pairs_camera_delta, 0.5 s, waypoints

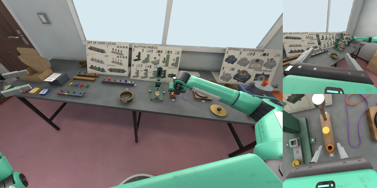R 247 -7 778, 7 37 93, 99 11 -12, 48. L -483 -60 429, 76 -40 51, 64 58 -50, 110. Camera 587, 0 -71 -70

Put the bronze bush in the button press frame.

R: position x=+0 y=+0 z=+2 rotation rx=+0.1 ry=+0.0 rz=+0.0 grip=-40 | L: position x=+0 y=+0 z=+0 rotation rx=+0.0 ry=+0.1 rz=+0.0
